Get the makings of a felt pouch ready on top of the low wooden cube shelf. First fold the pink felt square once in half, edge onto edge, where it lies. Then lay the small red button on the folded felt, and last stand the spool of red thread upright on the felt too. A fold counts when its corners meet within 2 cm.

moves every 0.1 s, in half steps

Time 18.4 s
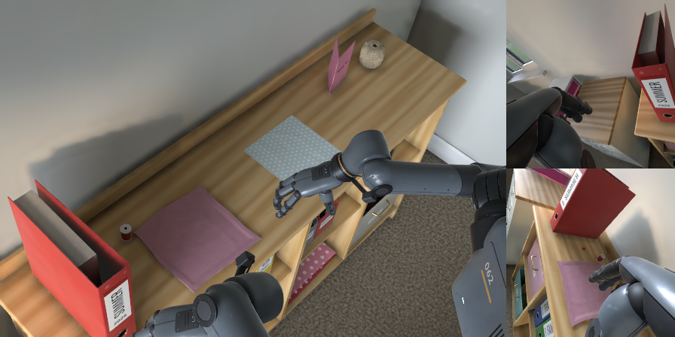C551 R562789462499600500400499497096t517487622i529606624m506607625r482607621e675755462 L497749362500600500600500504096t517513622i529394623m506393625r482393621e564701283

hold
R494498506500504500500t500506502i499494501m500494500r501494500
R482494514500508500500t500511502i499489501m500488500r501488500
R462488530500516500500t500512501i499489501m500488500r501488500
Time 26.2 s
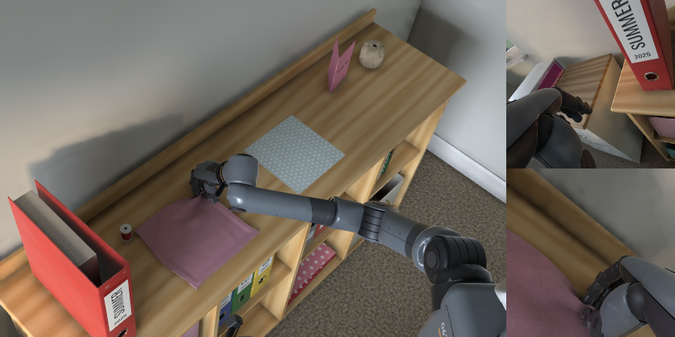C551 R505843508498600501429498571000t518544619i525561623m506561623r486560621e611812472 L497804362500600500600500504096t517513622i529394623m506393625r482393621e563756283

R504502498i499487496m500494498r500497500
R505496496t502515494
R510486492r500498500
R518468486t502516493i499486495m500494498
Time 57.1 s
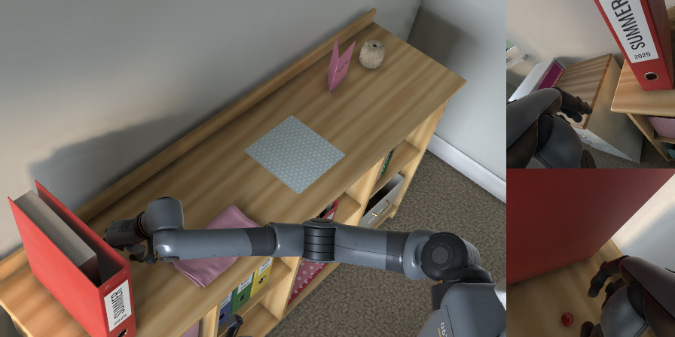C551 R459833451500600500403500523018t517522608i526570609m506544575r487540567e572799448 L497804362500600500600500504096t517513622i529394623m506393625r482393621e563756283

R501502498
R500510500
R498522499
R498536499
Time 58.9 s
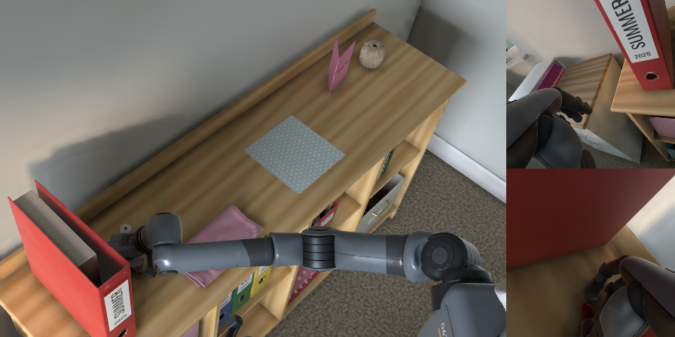C551 R458847451500600500403500523012t517526608i526567609m506544575r487540567e572802445 L497804362500600500600500504096t517513622i529394623m506393625r482393621e563756283

Ri500495500
R502504501t500501500i500495500
Rt500502500i500496500
Rt500503500i500496500
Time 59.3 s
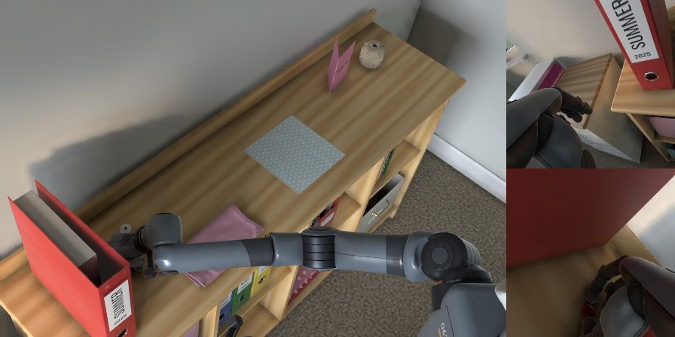C551 R458847451500600500403500523008t517528607i525562608m506544575r487540567e572802445 L497804362500600500600500504096t517513622i529394623m506393625r482393621e564756283

Rt500503500i500496500
Rt500500499i500499500m500500499
Rt501502499i500497499m500500497r500500497
hold
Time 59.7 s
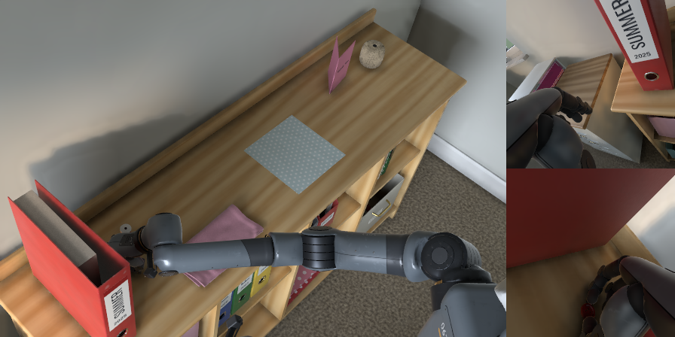C551 R458847451500600500403500523007t517528607i525561608m506544573r487540565e572802445 L497804362500600500600500504096t517513622i529394623m506393625r482393621e563756283

R502502501t501504500i500497499m500500497r500500497
R502496501m500500497r500500497
R500488500t500503499m500500497r500500497
R500482500t500504498i499496498m500500497r500500497
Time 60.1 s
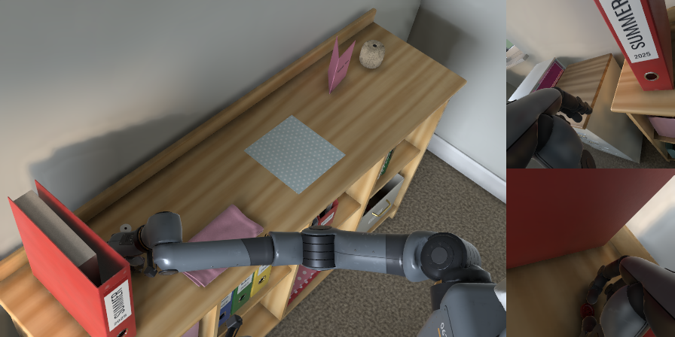C551 R458845451500600500403500523007t517529608i525561609m506544570r487540561e572802446 L497804362500600500600500504096t517513622i529394623m506393625r482393621e563756283

R500478500
R500476500m500500497r500501498
R500474500
R500484500
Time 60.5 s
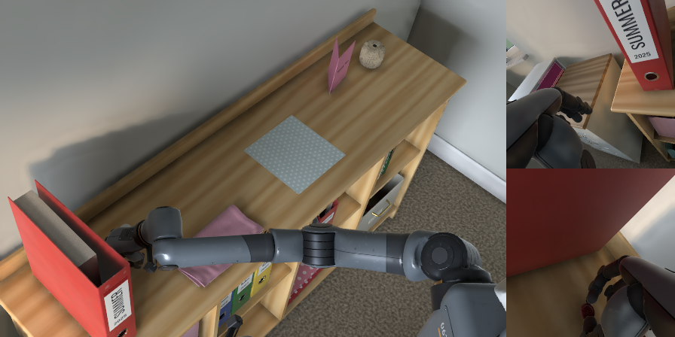C551 R459841451500600500403500523007t517529607i525561609m506544566r487541559e572801446 L497804362500600500600500504096t517513622i529394623m506393625r482393621e563756283

Rt501504499m500500498r500501499
hold
hold
R506492501
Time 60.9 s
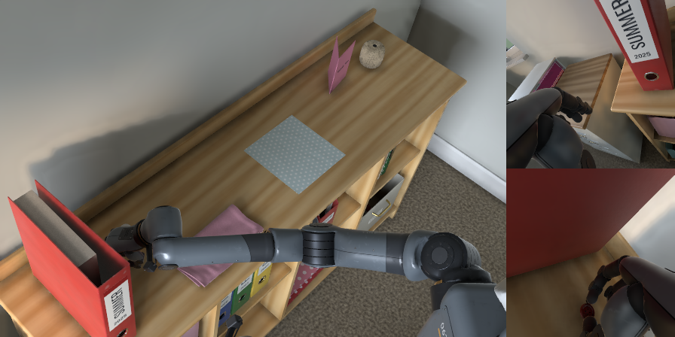C551 R459840451500600500403500523007t517529608i525561609m506544565r487542558e572801446 L497804362500600500600500504096t517513622i529394623m506393625r482393621e563756283

R517482503
R534474510
R551472516e543522548
R571478523
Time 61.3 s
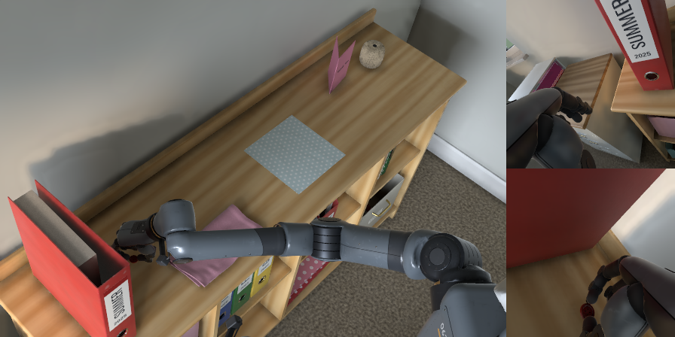C551 R467835453499600500403499523007t517529608i525561609m506544565r487542558e578804453 L497804362500600500600500504096t517513622i529394623m506393625r482393621e564756283

R586488525
R595494529
R600498529
R600500529
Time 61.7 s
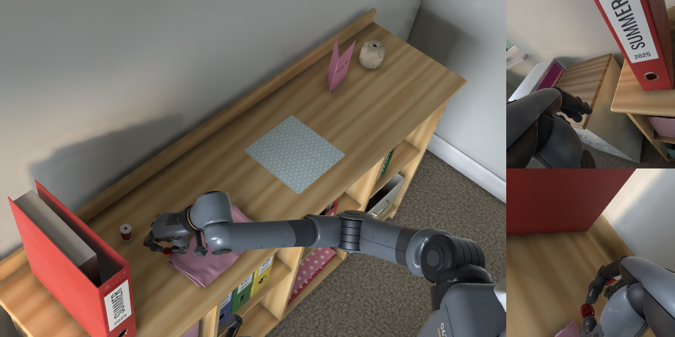C551 R488834459499600500403499524007t517529608i525561609m506544565r487542558e595812464 L497804362500600500600500504096t517513622i529394623m506393625r482393621e563756283

R597502530
R587510526
R576520522
R557530519
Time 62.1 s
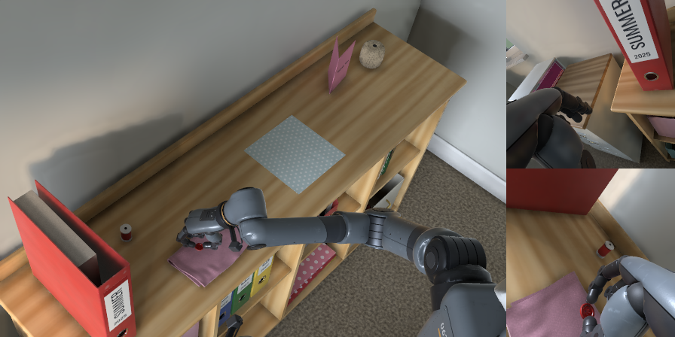C551 R505837464499600500403499523007t517529608i525561609m506544565r487542558e613816470 L497804362500600500600500504096t517513622i529394623m506393625r482393621e563756283

R538534512
R522534507
R511528505
R504518500
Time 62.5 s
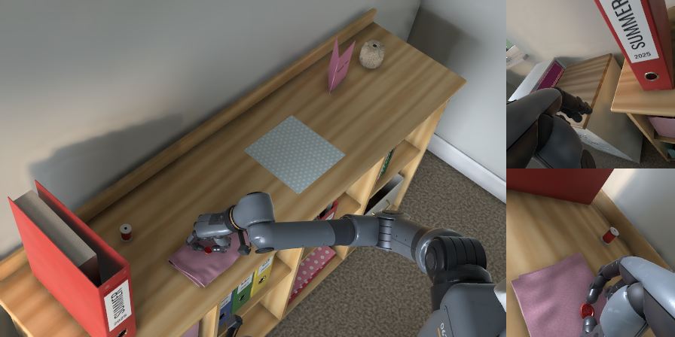C551 R509843466500600500403500523007t517529608i525561609m506544565r487542558e620818470 L497804362500600500600500504096t517513622i529394623m506393625r482393621e564756283

R501510498t501503499i500497499
Rt500501500i500499500
Rt500499500i500501500
Rt500498500i500502500
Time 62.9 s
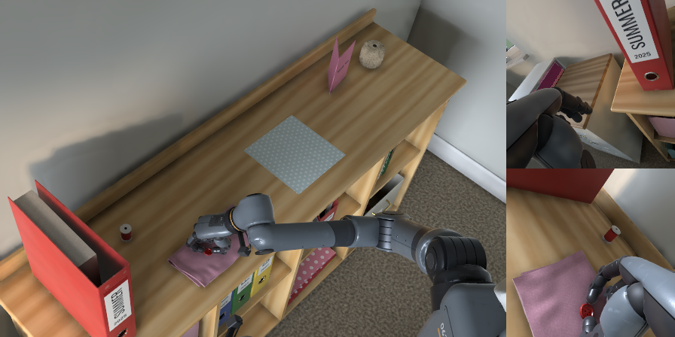C551 R509844466500600500403500523007t517529608i525561609m506544565r487542558e620818470 L497804362500600500600500504096t517513622i529394623m506393625r482393621e564756283

Rt500497500i500503500
Rt500497500i500505500m500499504r500499503
Rm500500506r500499505
Rm500500506r500498506
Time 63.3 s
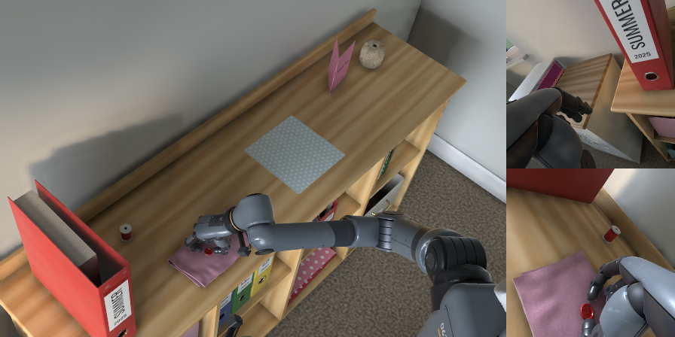C551 R509844466500600500403500523012t517526608i526566609m506544569r487541562e620818470 L497804362500600500600500504096t517513622i529394623m506393625r482393621e563756283

R500498500m500500506r500499505
R500492500
R500480500m500500503r500500502
R500464500
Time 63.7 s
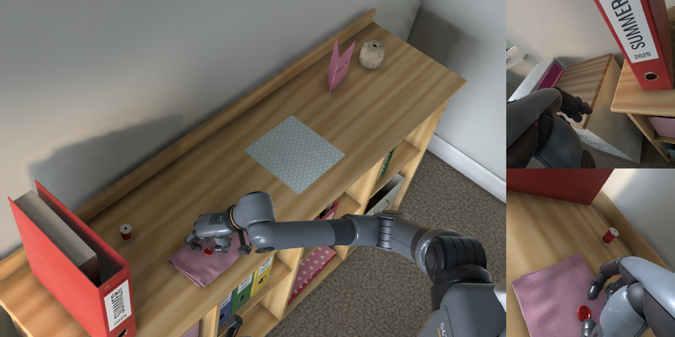C551 R509841466500600500403500523012t517525608i526566609m506544574r487540566e620818470 L497804362500600500600500504096t517513622i529394623m506393625r482393621e563756283

R500452500t500501500
R500446500
R500446500
R500458500
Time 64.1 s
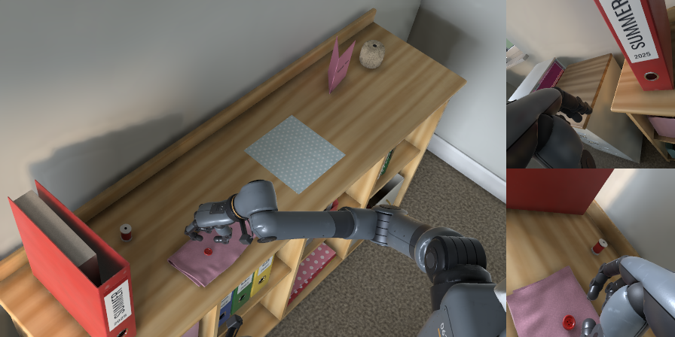C551 R509830466500600500403500523012t517526608i526566609m506544575r487540566e617815472 L497804362500600500600500504096t517513622i529394623m506393625r482393621e563756283

R500474500
R500488500
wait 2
Ri500501500
Rt500497504i500505506m500500505
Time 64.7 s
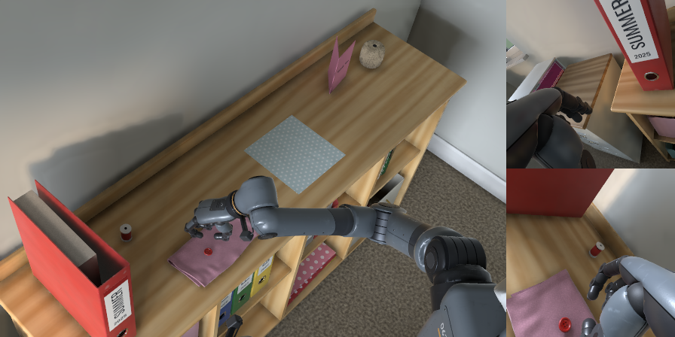C551 R509828466500600500403500523012t517526608i526567609m506544575r487540566e616814473 L497804362500600500600500504096t517513622i529394623m506393625r482393621e563756283

Rt499487512i501516514m500502520
Rt499474515i502530515m500523541
Rt500468510i503530508m500555543
Rt501474502i502522500m500553527
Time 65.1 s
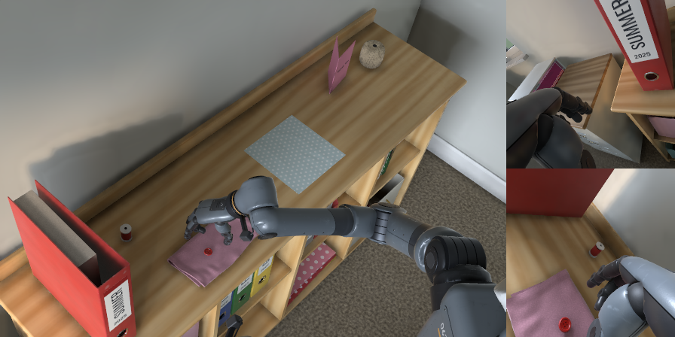C551 R509828466500600500403500523076t516496624i528601625m506579623r487540566e616814473 L497804362500600500600500504096t517513622i529394623m506393625r482393621e563756283

Rm500540508
R500498500m500518500
hold
Rt500506501i500499500m500499499
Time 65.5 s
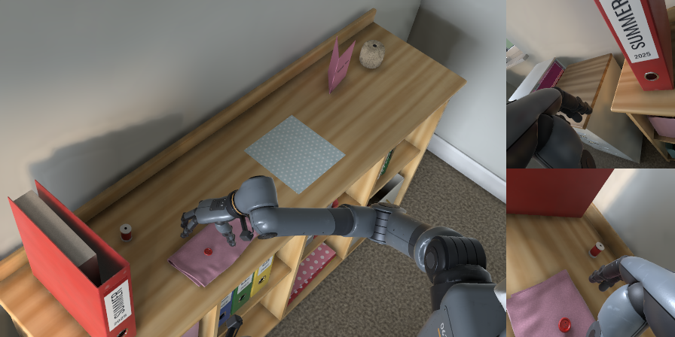C551 R509828466500600500403500523096t517488622i529606623m506606625r487540566e616814473 L497804362500600500600500504096t517513622i529394623m506393625r482393621e563756283

R487498501t500514502i499493502m500491500
R469494504t500518502i499489501m500489500
R441490508t500514501i499486501m500488500
R415488511t500512500i499490500m500488500
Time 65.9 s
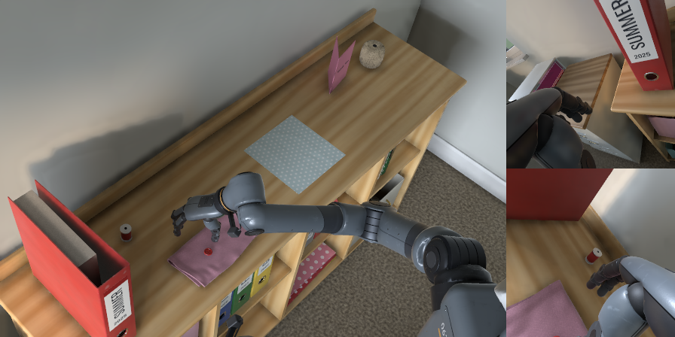C551 R500826467500600500403500523069t517506624i528592625m506593625r487540566e609812472 L497804362500600500600500504096t517513622i529394623m506393625r482393621e563756283

R400484513t500513500i499490500m500488500
R394482514i499490500m500488500
R392480515i499490500m500489500
R392482515i499491500m500495500
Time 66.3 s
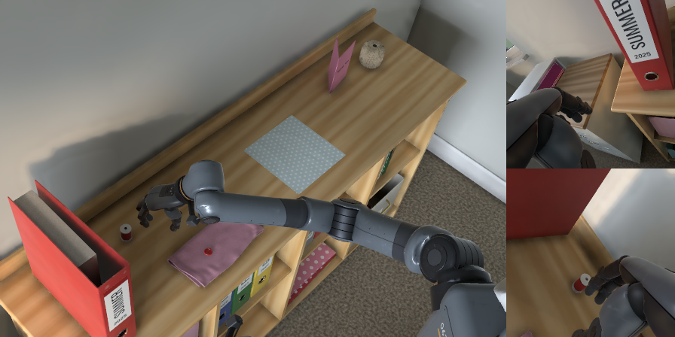C551 R477823471501600500403501523045t517517624i527580625m506578625r487540566e589804466 L497804362500600500600500504096t517513622i529394623m506393625r482393621e564756283

R397490513i500495500m500497500
R408502511i500499499m500498499
R431510509t500499500i500499500m500499500
R456512506t499500500
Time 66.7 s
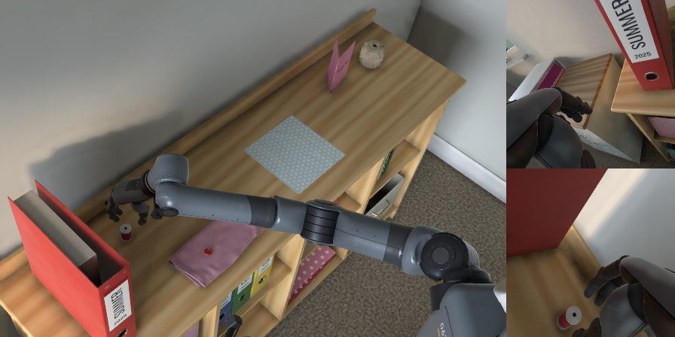C551 R460823473501600500403501523042t517517624i526577625m506576624r487540566e572791455 L497804362500600500600500504096t517513622i529394623m506393625r482393621e564756283

R480508502i500499500
R493504500
hold
hold
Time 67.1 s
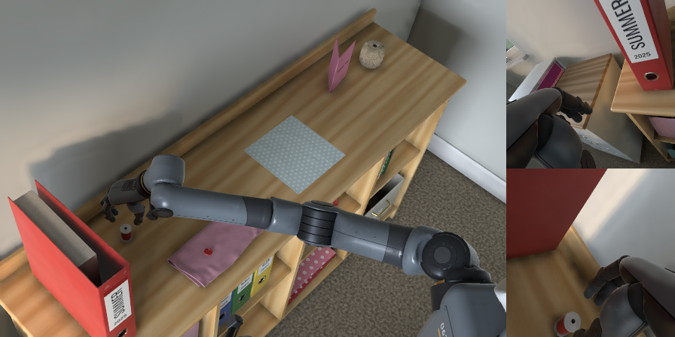C551 R458824473500600500403500523042t516517624i526576625m506577625r487540566e569789453 L497804362500600500600500504096t517513622i529394623m506393625r482393621e563756283

R500512500
R500526500
R500540500
R500548500
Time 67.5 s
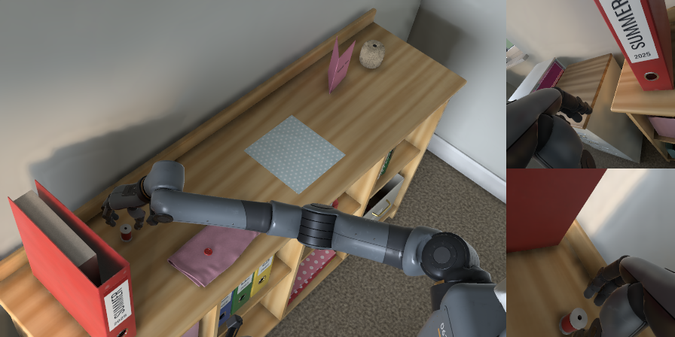C551 R458830473500600500403500523042t516517624i526576625m506577625r487540566e570791452 L497804362500600500600500504096t517513622i529394623m506393625r482393621e563756283

R500548500
R500542500
R500530500
R502518501
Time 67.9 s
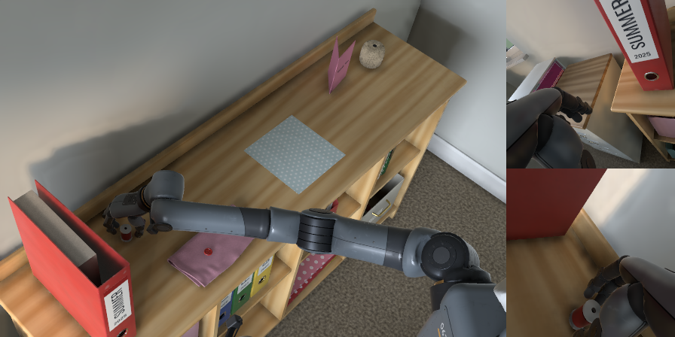C551 R458838473500600500403500523042t516517624i526576625m506577625r487540566e569793450 L497804362500600500600500504096t517513622i529394623m506393625r482393621e563756283

R500508500
hold
hold
hold
Rt500506500i499494500m500494500
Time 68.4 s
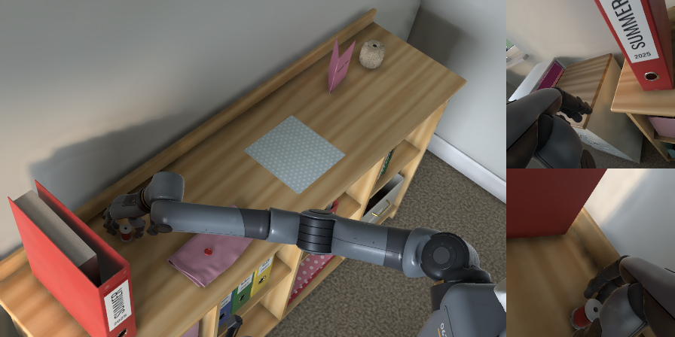C551 R458839473500600500403500523042t516518624i526576625m506576625r487540566e569793450 L497804362500600500600500504096t517513622i529394623m506393625r482393621e564756283

Rt500512500i499489500m500489500
Rt500513500i499488500m500488500
Rt500512500i499489500m500488500
Rt501504499i500498499m500497499
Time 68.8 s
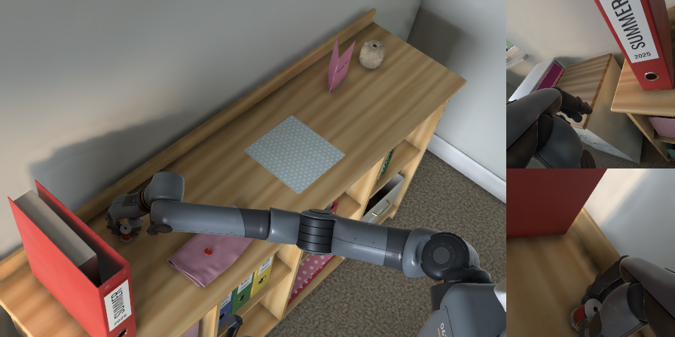C551 R458839473500600500403500523016t516531624i525563625m506564625r487540566e569793450 L497804362500600500600500504096t517513622i529394623m506393625r482393621e564756283

Ri500498500m500498500
Rt500502500i500498500m500499500
Rt500506499i500496500m500496500r500500499
Rt501509498i500495499m500495498r500500497
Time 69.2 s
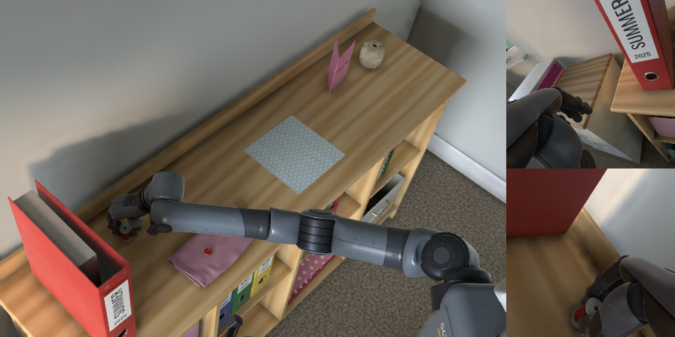C551 R458839473500600500403500523010t517534624i525561625m506560625r487540566e569793450 L497804362500600500600500504096t517513622i529394623m506393625r482393621e564756283

Rt501504499i500497499m500498499
R500490500t501504499i500496499m500498499r500500497
R500472500t500505499i500495499r500500497
R500456500r500500497
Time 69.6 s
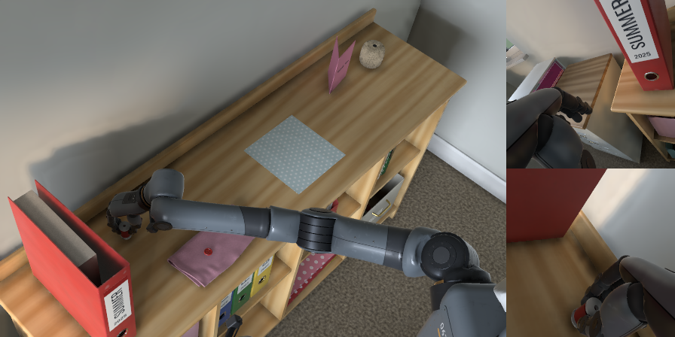C551 R458835473500600500403500523009t517534624i525561625m506560624r487540562e569793451 L497804362500600500600500504096t517513622i529394623m506393625r482393621e563756283

R501450498
R500462500t501505499i500497499r500501498
R500482500t501504499i500498499
Ri500499500r500501500
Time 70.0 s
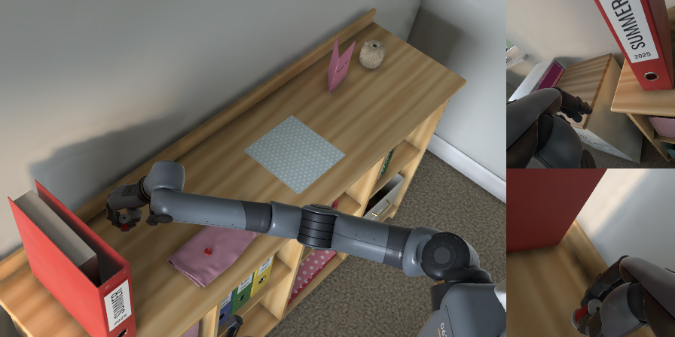C551 R458829473500600500403500523009t517534624i525559625m506560625r487541560e569791452 L497804362500600500600500504096t517513622i529394623m506393625r482393621e563756283

hold
Rr500500501
R506496499i500499499r500500501
R516494501t500503499r500500501
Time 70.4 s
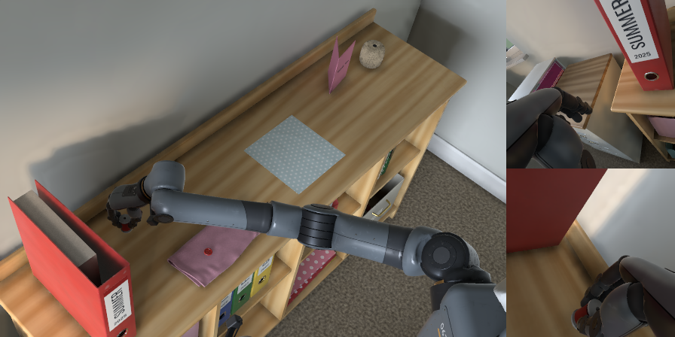C551 R459829473500600500403500523009t517534624i525560625m506560625r487541561e570791452 L497804362500600500600500504096t517513622i529394623m506393625r482393621e563756283

R535492505m500499499r500500501
R559492508m500498500r500500501e559538553
R580492508t500504499m500497499
R595496507t500506499i500498500m500496499r500500499
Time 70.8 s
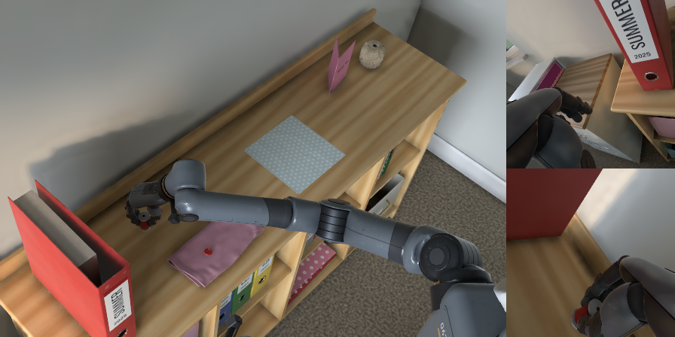C551 R470827474500600501403500523009t517534624i525560624m506560625r487541562e581799462 L497804362500600500600500504096t517513622i529394623m506393625r482393621e563756283

R601498509t501507498i500497499r500500498
R601500509r500500497
R603502508t500505498i500498499r500501498
R605502509m500497499
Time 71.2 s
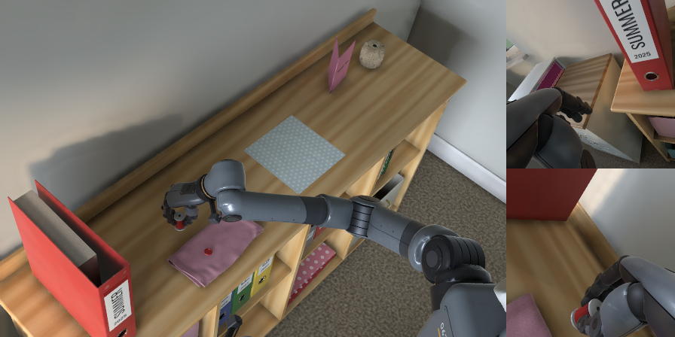C551 R494827476499600501403499523009t517534623i525559624m506560625r487542559e602807472 L497804362500600500600500504096t517513622i529394623m506393625r482393621e563756283

R602502510
R601502509t500507498m500496498
R592508508t501508498i500497499m500495498r500500499
R576516507
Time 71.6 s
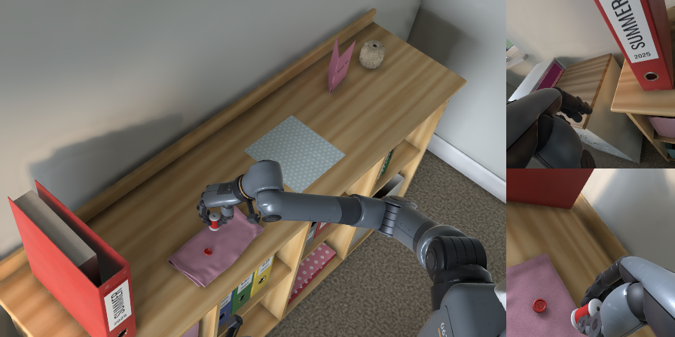C551 R515829478499600501403499523008t517534623i525559624m506560625r487542558e622811476 L497804362500600500600500504096t517513622i529394623m506393625r482393621e563756283

R556526505r500500498
R537532502r500501499
R521530501t500506498
R511524502t500505499i500498500m500497499
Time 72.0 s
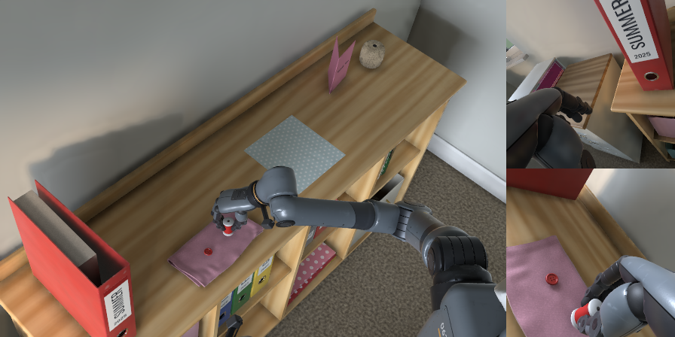C551 R522834479500600500403500523008t517534623i525559624m506560625r486543557e631814475 L497804362500600500600500504096t517513622i529394623m506393625r482393621e564756283

R504518500r500499501
R503512499
R500506500r500499502
R500502500t500504499i500499500
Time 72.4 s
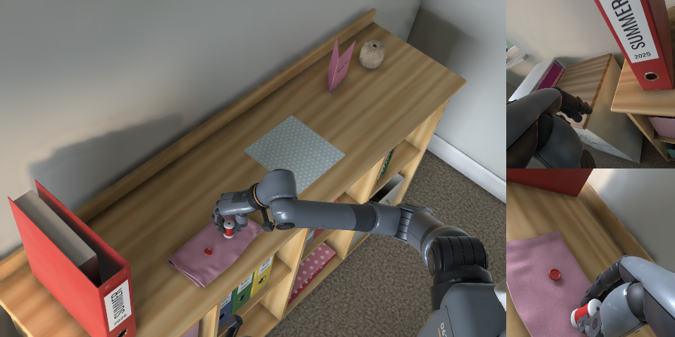C551 R522837479500600500403500523009t517534624i525559625m506560625r487542558e632815475 L497804362500600500600500504096t517513622i529394623m506393625r482393621e564756283

Rm500498499r500500502
hold
Rr500499502
Rt500503499
R500502500
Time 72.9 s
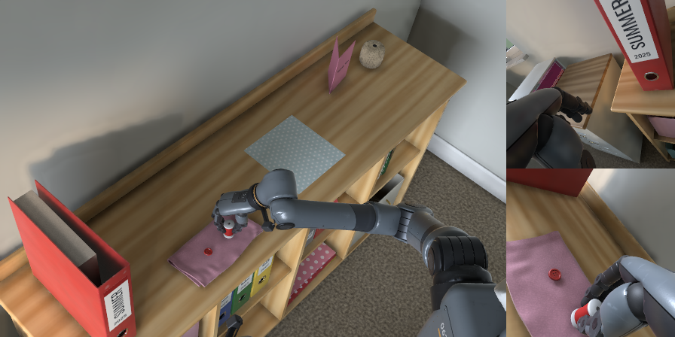C551 R522837479500600500403500523009t517534624i525560625m506561625r487541561e632815475 L497804362500600500600500504096t517513622i529394623m506393625r482393621e563756283

R500504500r500500501
Rm500497499
Rt500502500i500499500m500499500
Rt500501500i500501500m500501500r500500499
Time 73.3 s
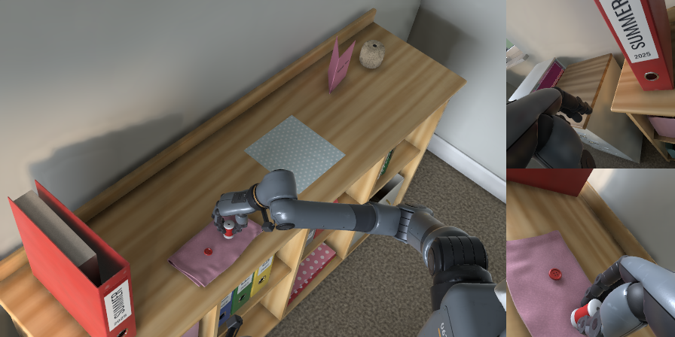C551 R522837479500600500403500523010t517533624i525560625m506561625r487541562e632815474 L497804362500600500600500504096t517513622i529394623m506393625r482393621e563756283

Rt500499500
Rt500498500i500502500m500502500
Rt500497500i500503500m500502500
Rt500497500i500503500m500503500
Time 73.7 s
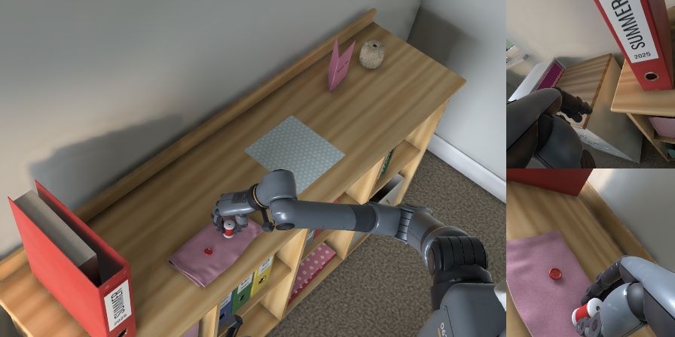C551 R522837479500600500403500523015t517531624i525562625m506563625r487541561e633815474 L497804362500600500600500504096t517513622i529394623m506393625r482393621e563756283

Rt500492500i501509500m500508500r500500503
Rt500487500i501513500m500513500r500499504
Rt500487500i501513500m500512500r500499505
hold
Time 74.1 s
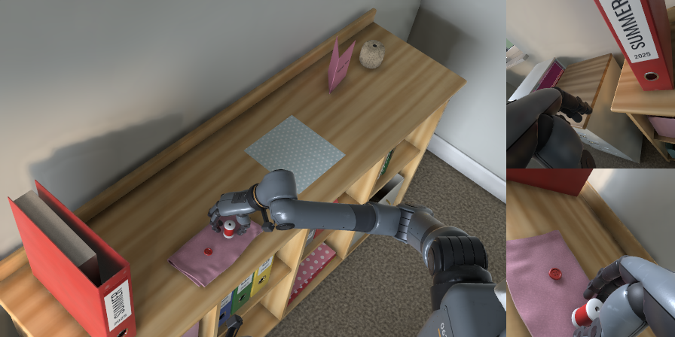C551 R522837479500600500403500523041t517518624i526576625m506576625r487540565e633815474 L497804362500600500600500504096t517513622i529394623m506393625r482393621e563756283

Rr500500502
hold
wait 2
R500494500
R500488500
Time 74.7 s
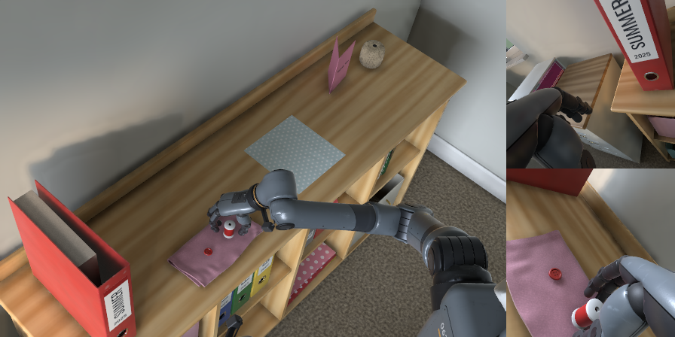C551 R522837479500600500403500523045t517516624i526578625m506577625r487540566e632815474 L497804362500600500600500504096t517513622i529394623m506393625r482393621e563756283

R500474500
R501460498
R503450499
R507442500
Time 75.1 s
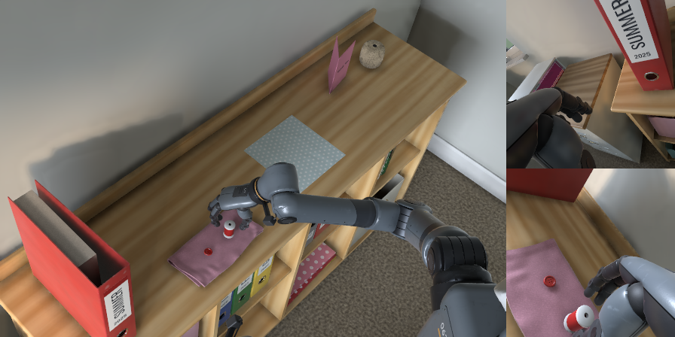C551 R522829479500600500403500523045t517516624i526578625m506577625r487540566e631813476 L497804362500600500600500504096t517513622i529394623m506393625r482393621e563756283

R518436495t500495500i500504500m500505500
R531434491t500493500i501507500m500508500
R542434489
R551438487
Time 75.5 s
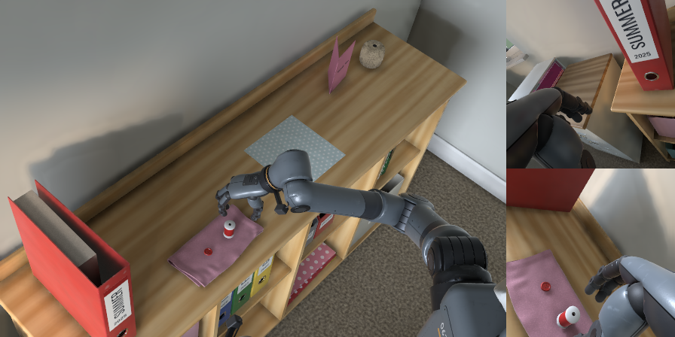C551 R528816477500600501403500523057t517510624i527584625m506584625r487540566e632810478 L497804362500600500600500504096t517513622i529394623m506393625r482393621e563756283

R546448486
R534464491t500499500
R519480496
hold
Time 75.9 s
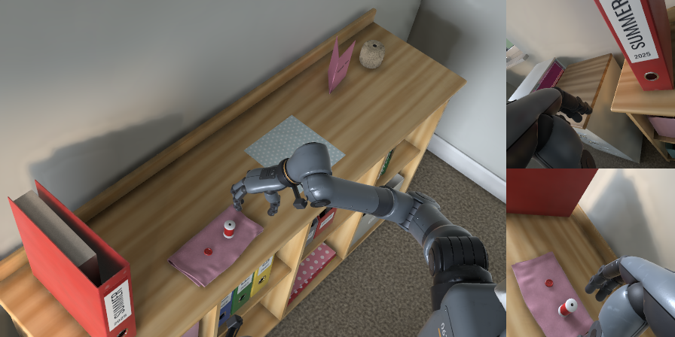C551 R536808475500600501403500523059t517509624i527585625m506585625r487540566e635809479 L497804362500600500600500504096t517513622i529394623m506393625r482393621e563756283

hold
hold
hold
hold
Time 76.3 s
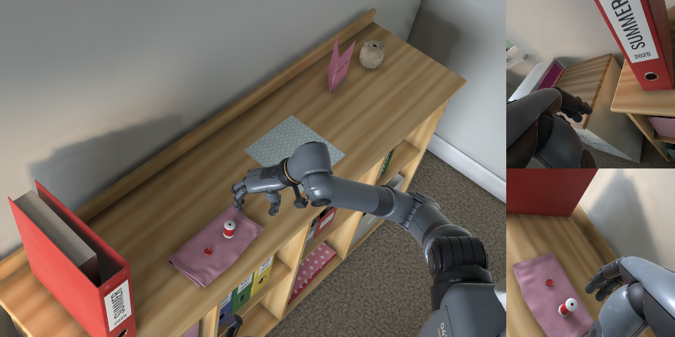C551 R536807475500600500403500523060t516508624i527585625m506585625r487540566e635809479 L497804362500600500600500504096t517513622i529394623m506393625r482393621e563756283

hold
hold
hold
hold
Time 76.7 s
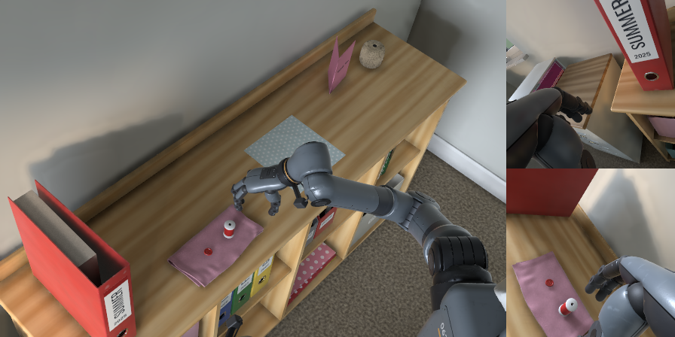C551 R536807475500600500403500523060t516508624i527585625m506585625r487540566e634809479 L497804362500600500600500504096t517513622i529394623m506393625r482393621e564756283

done
